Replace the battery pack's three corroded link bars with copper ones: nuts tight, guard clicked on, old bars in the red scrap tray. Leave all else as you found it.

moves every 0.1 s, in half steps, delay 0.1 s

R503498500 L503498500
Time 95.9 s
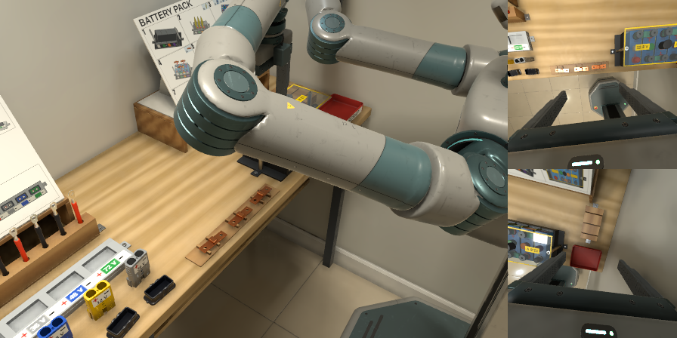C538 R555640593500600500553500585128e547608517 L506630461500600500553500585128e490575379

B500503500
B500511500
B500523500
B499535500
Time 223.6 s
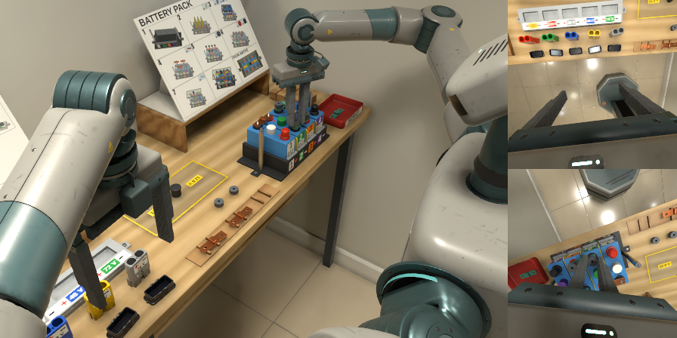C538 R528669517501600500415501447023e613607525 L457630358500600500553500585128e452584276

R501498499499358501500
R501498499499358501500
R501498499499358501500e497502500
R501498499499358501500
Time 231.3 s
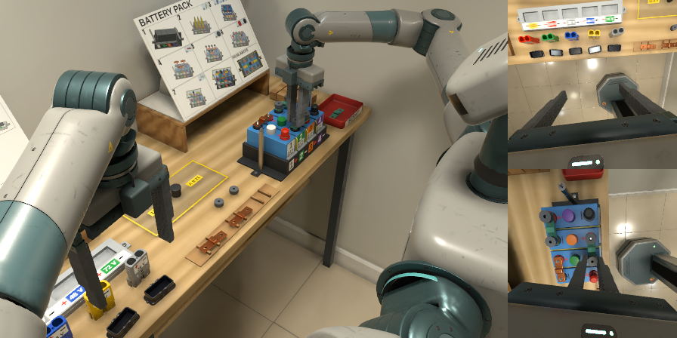C538 R528669517500600500573501432024e613609526 L457630358500600500553500585128e452584276

R501496499500358500500e496506501
R501496499499358499500
R501496499499358499500
R501496499500358500500e494502500
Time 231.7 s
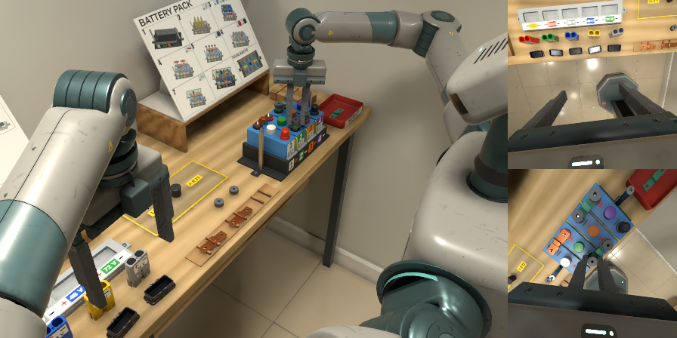C538 R528669517500600500600500507024e613610526 L457630358500600500553500585128e452584276

R501496499500358500500
R501496499500358500500
R501496499500358500500e494500500
R501496499500366500500
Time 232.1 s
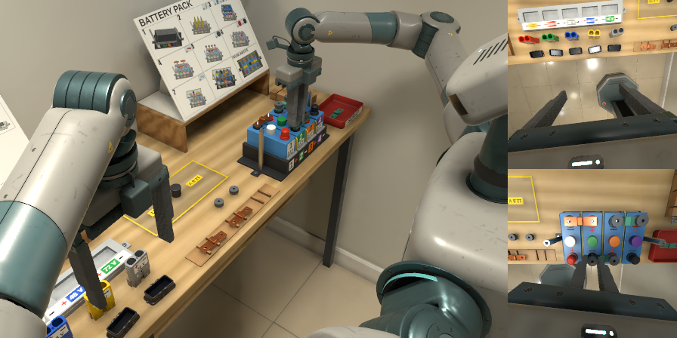C538 R528669517500600500563500578024e613611526 L457630358500600500553500585128e452584276

R501494499500404500500
R501494499500448500500
hold
hold
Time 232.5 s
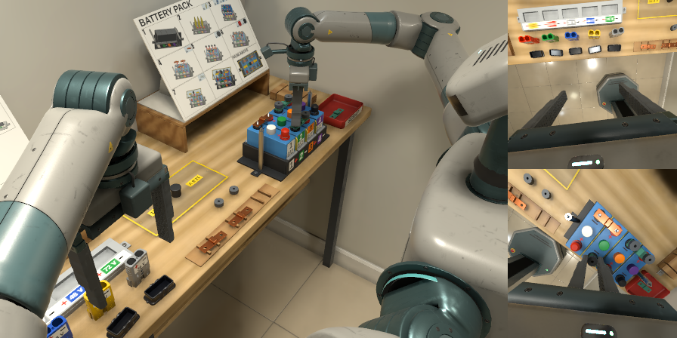C538 R528668517500600500506500600024e613611526 L457630358500600500553500585128e452584276

hold
hold
R503486497
R500474497
R486460500500502500500
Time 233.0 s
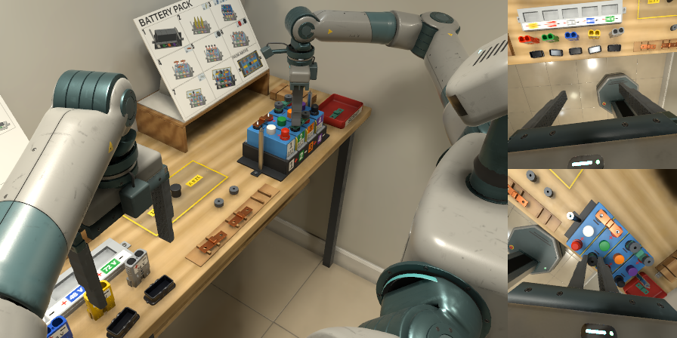C538 R528668517500600500505500600024e613611526 L457630358500600500553500585128e452584276

R467456501500506500500
R432466505500510500500
R405480507500514500500
R390494508501514499500e388482490
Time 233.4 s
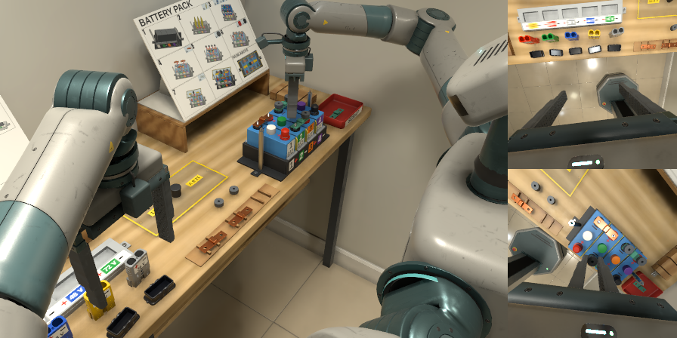C538 R524662518500600499507501600024e607608526 L457630358500600500553500585128e452584276

R392500508503514500500
R418514505501510501500
R446528503501508501500
R475534503
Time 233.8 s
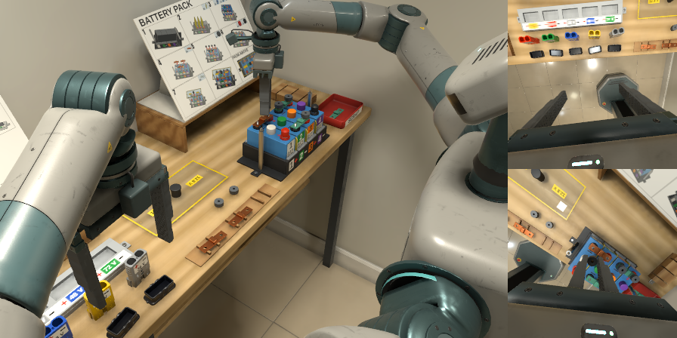C538 R506661520501600499515500599024e590606524 L456630358500600500553500585128e452584276

R490528501
R499516501
hold
hold
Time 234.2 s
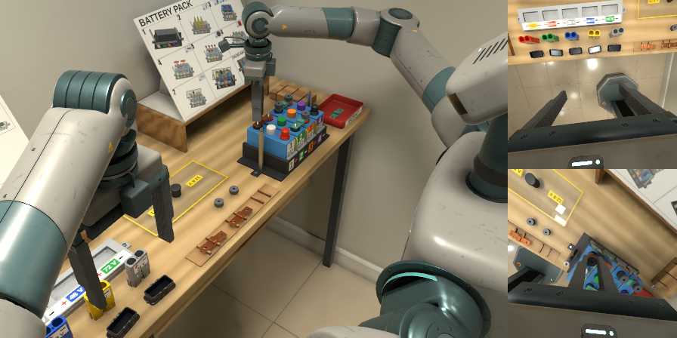C538 R502667520501600500517500599024e587608524 L457630358500600500553500585128e452584276

hold
R503504497
R504508499
R503512500
R503510500501508501500
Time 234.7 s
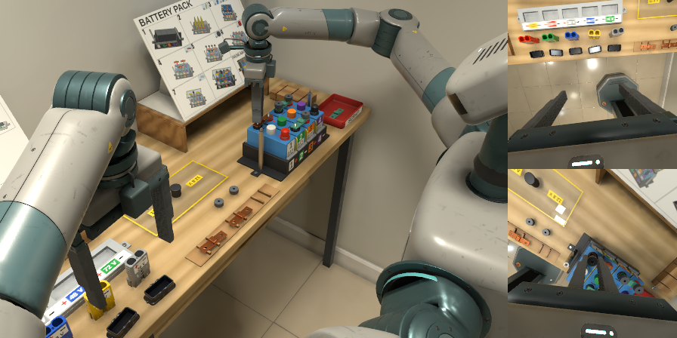C538 R502668520501600500517500599024e587608524 L457630357500600500553500585128e452584276

R501506499501546501500
R501502499501590501500
R501502499500622500500e499494499
R501502499500636500500
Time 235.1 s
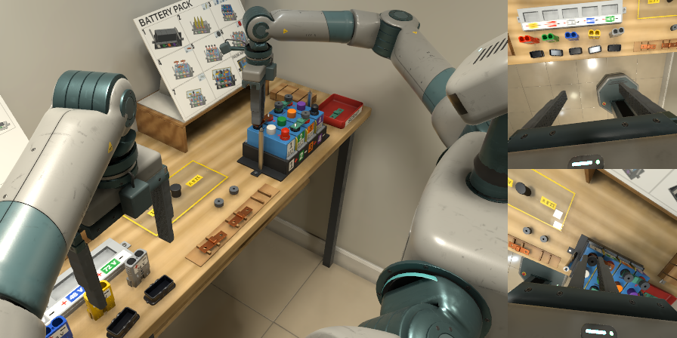C538 R502669520500600500537500593024e588609524 L457630357500600500553500585128e452584276

R501502499500640500500
R501502499500642500500
R501502499500642500500
R501502499501642499500e494490497
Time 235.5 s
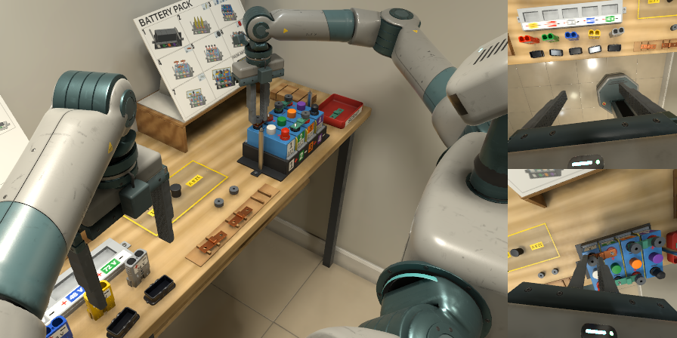C538 R502669520500600500592500539024e588608524 L457630357500600500553500585128e452584276

R501502499501642499500
R501502499501642499500
R503502500501642499500
R504502499501642499500
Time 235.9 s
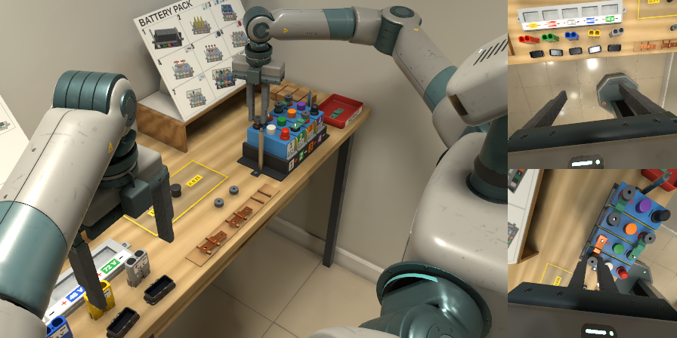C538 R502669520500600500591500459024e588606524 L457630357500600500553500585128e452584276

R504502499501642499500e496494499
R503502497501642499500
R503502497499642499500
R503502497499642499500e494490497
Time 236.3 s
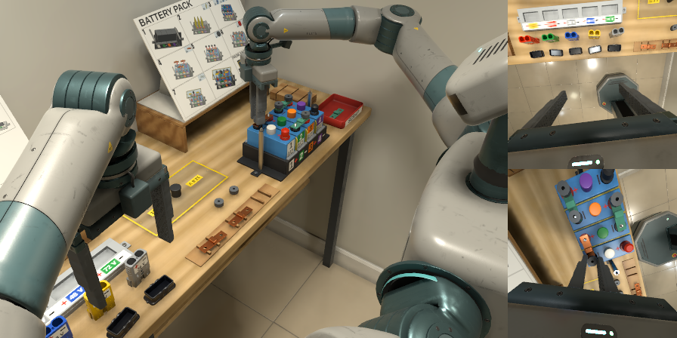C538 R502669520500600500533501406024e588605524 L457630358500600500553500585128e452584276

R503502497499642499500
R503502497500642497500
R503502497499642499500
R503502497499642499500
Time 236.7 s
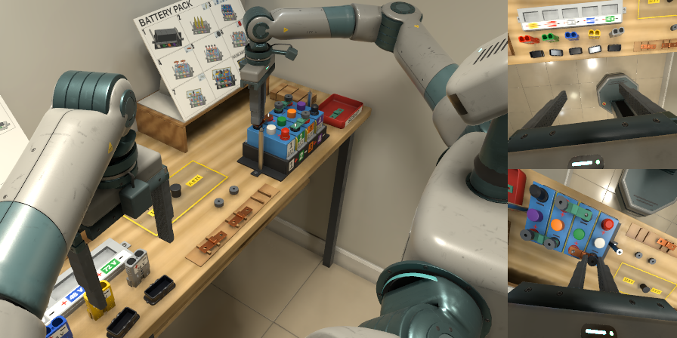C538 R502669520500600500454500411024e588604523 L457630357500600500553500585128e452584276

R503502497500642500500e494490497
R503502497500640500500
R503502497500640500500
R503502497499640499500
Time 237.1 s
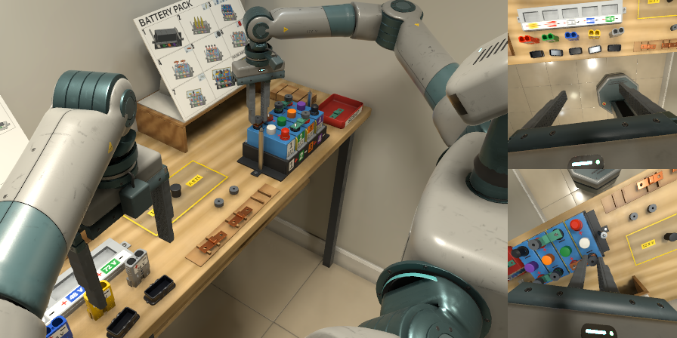C538 R502669520500600500404500473024e588602523 L457630358500600500553500585128e452584276

R503502497499642499500e494490497
R503502497499642499500
R503502497500642500500
R503502497499634499500
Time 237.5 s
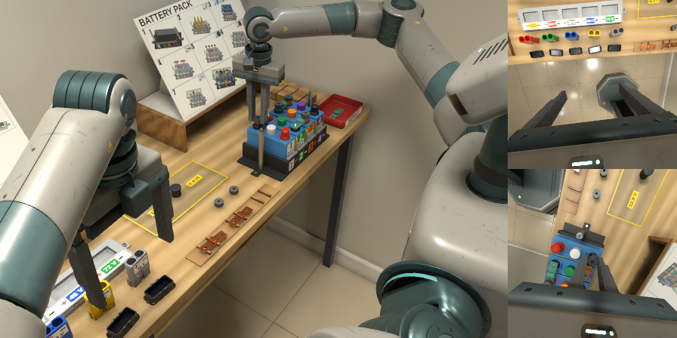C538 R502669520500600500414500552024e588600523 L457630358500600500553500585128e452584276

R503502497499596499500
R503502497499552499500
hold
hold
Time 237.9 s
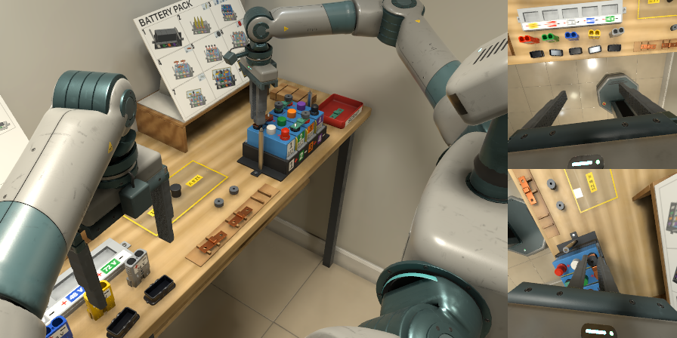C538 R502669520500600500459500591024e588600523 L457630357500600500553500585128e452584276

hold
hold
R501500499500496500510
R501498499500484500507
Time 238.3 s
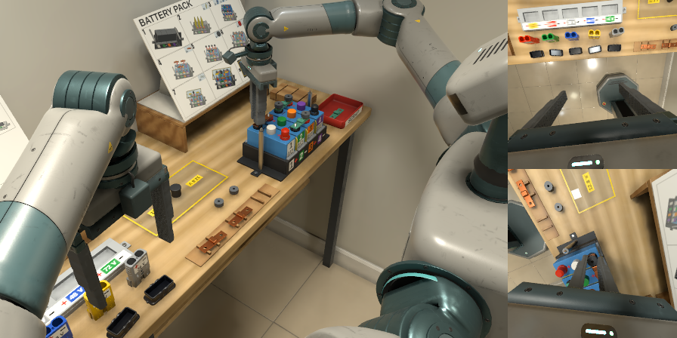C538 R502669520500600500461500592027e588600523 L457630357500600500553500585128e452584276

R501496499500446500500
R501494499500404500500e493500499
R503496497500374500500
R501496499500362500500
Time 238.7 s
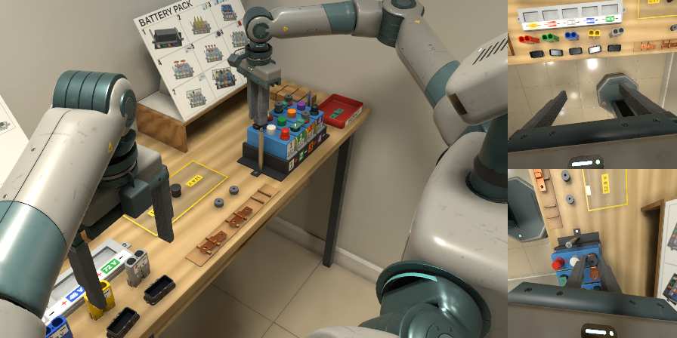C538 R502669520500600500432500574031e588600523 L457630358500600500553500585128e452584276

R501498499500360500500
R501498499500358500500
R501500499500358500500e496512501
R501498499499358501500
